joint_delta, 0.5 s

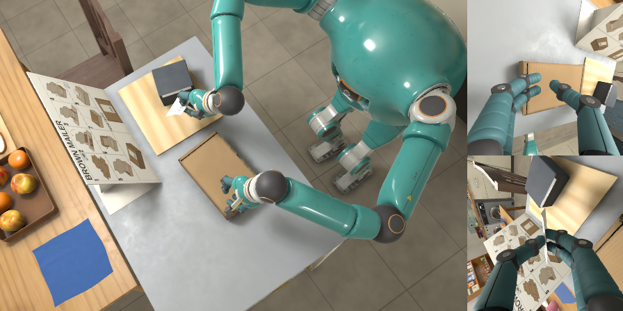R joints 155 47 -114 87 -89 100 124, 607 -197 989, 31 -63 -71, -31 64 -71, 0, tips 0 -7 145, 12 6 146, -12 7 146. L joints 109 56 -46 86 -93 84 -28, 646 90 948, 30 -40 -87, 9 -89 44, 12, tips 0 16 145, 12 -14 147, -12 -14 147. Torso joints 327. Base. Camera 727 392 2018, -13 -34 -93, -83 55 -8

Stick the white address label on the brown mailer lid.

R504538570630408400381500t500509496i500494497m500495498 L501499500499500501500501t500500500i500499500m500499500 B500500500
